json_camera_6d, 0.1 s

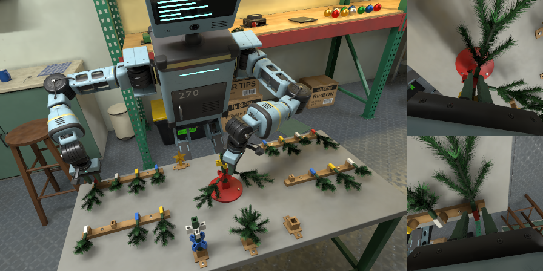R -489 201 1048, 3 66 75, -97 21 -15, 30. L 112 137 925, -3 76 65, -50 55 -67, 11. Base. Camera 769, -9 -82 -56
{"right": {"position": [-0.489, 0.201, 1.048], "rotation": [0.256, 0.718, -0.647, -0.966, 0.210, -0.149], "gripper": 0.030}, "left": {"position": [0.112, 0.137, 0.925], "rotation": [0.863, 0.351, -0.362, -0.504, 0.551, -0.665], "gripper": 0.011}, "base": [0.000, 0.000, 0.000]}

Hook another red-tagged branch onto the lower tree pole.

{"right": {"position": [-0.489, 0.205, 1.051], "rotation": [0.256, 0.718, -0.647, -0.966, 0.210, -0.149], "gripper": 0.030}, "left": {"position": [0.113, 0.141, 0.928], "rotation": [0.863, 0.351, -0.363, -0.504, 0.550, -0.666], "gripper": 0.000}, "base": [0.000, 0.000, 0.000]}
